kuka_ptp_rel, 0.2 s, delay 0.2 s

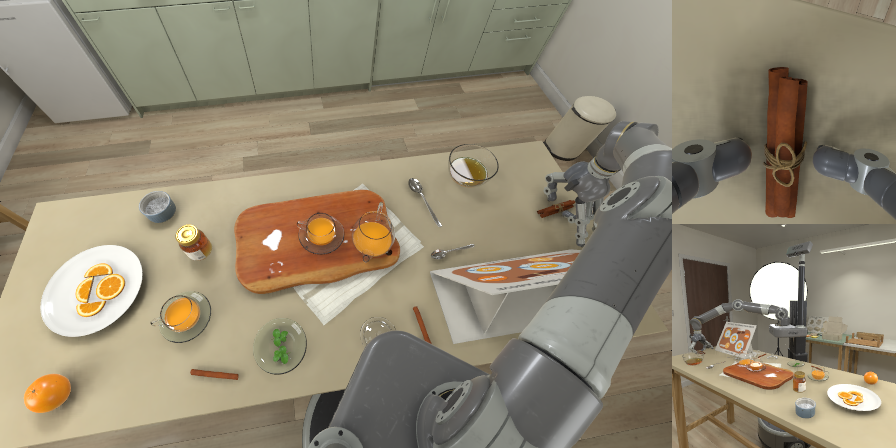R joints 17 74 13 43 -34 75 104, 793 -165 11, 0 0 -100, -68 -73 0, 42, tips 0 -35 160, 30 125 157, 0 30 160, -30 124 157. Torso joints 895. Base. Head 28 60. Camera 0 188 827, 45 24 -86, 47 -88 0

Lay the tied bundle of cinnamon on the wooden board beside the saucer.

PTP_REL {A1 0.03, A2 -0.13, A3 0.01, A4 0.30, A5 0.05, A6 -0.23, A7 0.13}
GRIP(40.9)
SET_thumb({thumb_x 0.0, thumb_y 4.4, thumb_z -3.3})
